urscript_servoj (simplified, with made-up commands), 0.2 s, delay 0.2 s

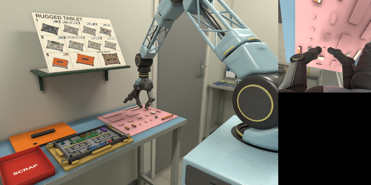R joints 22 42 1 94 -1 44 -29, 727 -263 87, 0 0 -100, 99 14 0, 18, tips 0 -22 176, 30 124 158, 0 20 178, -30 125 157. Torso joints 479. Base. Camera -9 570 461, 66 -71 -25, -73 -68 0
servoj([0.3879, 0.7268, 0.0183, 1.6404, -0.0174, 0.7743, -0.4974])
rq_move(225)
set_thumb([0.000, -0.022, 0.176])
set_index([0.030, 0.124, 0.158])
set_middle([0.000, 0.020, 0.178])
set_ring([-0.030, 0.125, 0.157])
set_torso([0.479])
set_base([0.000, 0.000, 0.0000])

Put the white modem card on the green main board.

servoj([0.4494, 0.7899, -0.0321, 1.5395, 0.0240, 0.8117, -0.4281])
rq_move(224)
set_index([0.030, 0.124, 0.157])
set_middle([0.000, 0.019, 0.178])
